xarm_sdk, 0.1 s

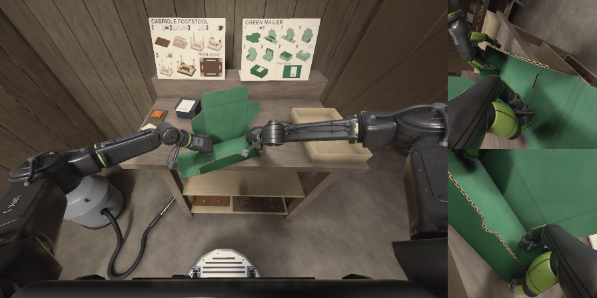R 558 -144 902, 18 -26 -95, 87 49 3, 55, tips 15 11 124, 24 82 125, 6 82 124, -10 40 66, -21 39 60. L 540 83 879, 43 -2 -90, 4 100 0, 0, tips 14 -32 124, 22 -43 123, 5 -44 122, -11 -44 56, -22 -42 51. Base. Head 0 49. Camera 98 1 1409, 66 0 -75, 0 -100 0
right.set_servo_cartesian([557.7, -143.5, 901.9, 178.2, 18.6, 118.9])
right.set_gripper_position(491)
right.move_thumb(15.1, 11.3, 124.5)
right.move_index(23.6, 81.8, 125.2)
right.move_middle(5.6, 81.6, 124.3)
right.move_ring(-10.1, 39.6, 66.3)
right.move_little(-21.3, 39.5, 59.7)
left.set_servo_cartesian([540.1, 82.9, 878.6, -179.7, 25.5, 178.1])
left.set_gripper_position(0)
left.move_thumb(13.9, -32.2, 124.2)
left.move_index(22.0, -43.3, 123.2)
left.move_middle(5.3, -44.3, 121.9)
left.move_ring(-10.7, -43.8, 55.8)
left.move_little(-22.3, -42.1, 51.2)
base.move(0.0, 0.0, 0.0)
head.move(-0.1, 48.7)

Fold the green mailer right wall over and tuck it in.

right.set_servo_cartesian([558.2, -148.2, 893.1, 178.6, 18.7, 118.0])
right.set_gripper_position(476)
right.move_thumb(14.4, 11.5, 124.5)
right.move_index(23.6, 81.9, 125.2)
right.move_middle(3.3, 78.8, 124.6)
right.move_ring(-9.9, 39.7, 66.5)
right.move_little(-21.1, 39.5, 59.1)
left.set_servo_cartesian([538.0, 86.3, 866.2, -180.2, 24.7, 177.8])
left.move_thumb(21.2, -75.5, 101.1)
left.move_index(16.3, -27.2, 114.4)
left.move_middle(4.6, -32.7, 113.4)
left.move_ring(-10.9, -43.4, 55.9)
left.move_little(-21.8, -42.1, 51.1)
base.move(0.0, -0.1, 0.0)
head.move(0.0, 48.6)
